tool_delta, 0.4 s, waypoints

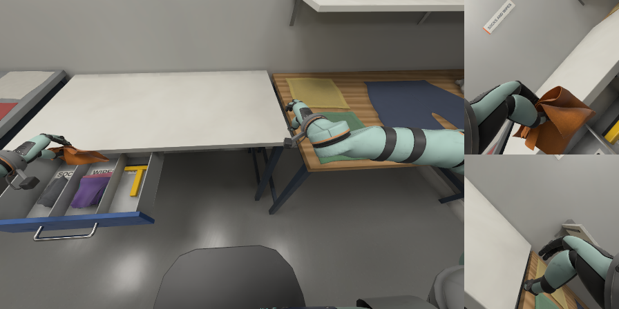R 197 358 397, -3 85 53, -5 -53 85, 52, tips 13 7 104, 17 71 105, 4 71 105. L -514 399 293, 3 89 45, -5 45 -89, 0, tips 12 -33 104, 14 -45 105, 4 -46 104. Base. Head -3 45. Camera 1312, 1 82 57, 100 -1 0

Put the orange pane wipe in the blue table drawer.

R500500500500500500501t500500500i500499500m500500500 L455514521499500501499t503484494i502514494m500504498 B500500500
